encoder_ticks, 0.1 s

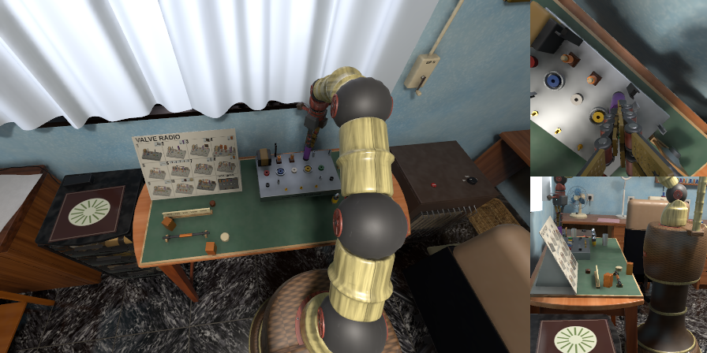R joints 16 37 22 66 1 54 126, 721 -194 176, 1 1 -100, 61 -80 0, 0. Torso joints 263. Base. Camera 51 172 959, 56 -13 -82, -23 -97 0
2229,2474,2297,2803,2055,2658,3486,0,263,0,0,2048

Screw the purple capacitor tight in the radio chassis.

2229,2474,2297,2803,2053,2658,3685,0,263,0,0,2048
